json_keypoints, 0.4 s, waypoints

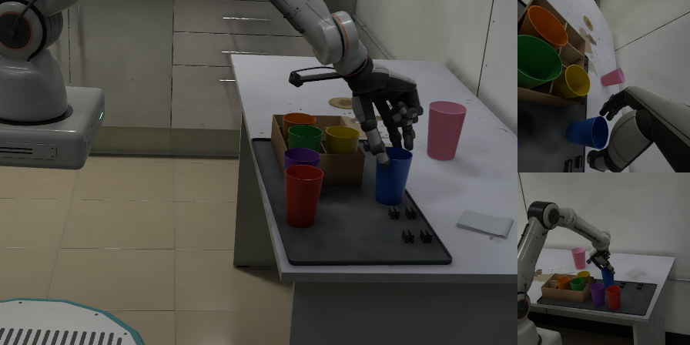R 794 -20 117, 39 -23 -89, 50 86 0, 83, tips 21 14 177, 34 119 178, 9 119 178, -14 57 94, -30 55 85. Camera 452 -1637 739, 4 92 -39, 100 -2 6
{"arm": {"points": [747.0, 7.1, 223.8, 767.8, -64.9, 116.7, 819.9, 24.6, 116.8], "thumb": [21.2, 14.0, 176.6], "index": [34.1, 118.6, 178.3], "middle": [9.0, 118.9, 178.0], "ring": [-13.8, 56.9, 93.7], "little": [-30.5, 55.1, 84.8]}}

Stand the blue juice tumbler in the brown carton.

{"arm": {"points": [746.8, 7.3, 213.3, 768.0, -64.2, 106.2, 819.6, 24.6, 106.4], "thumb": [21.1, 15.3, 176.7], "index": [34.1, 117.8, 178.3], "middle": [9.0, 117.5, 178.0], "ring": [-13.8, 56.9, 93.6], "little": [-30.3, 55.1, 85.0]}}
